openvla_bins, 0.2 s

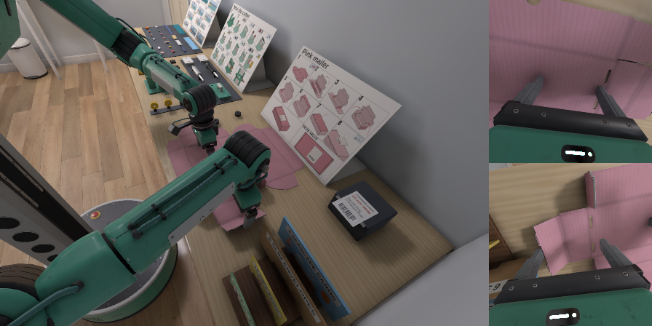R -18 107 591, -10 59 80, -43 -75 50, 106. L -134 -34 775, -5 67 74, -44 -68 59, 99. Base. Camera 569, 5 -68 -74

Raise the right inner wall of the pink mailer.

131 135 125 124 129 125 241 128 128 128 128 128 128 232 128 128 128
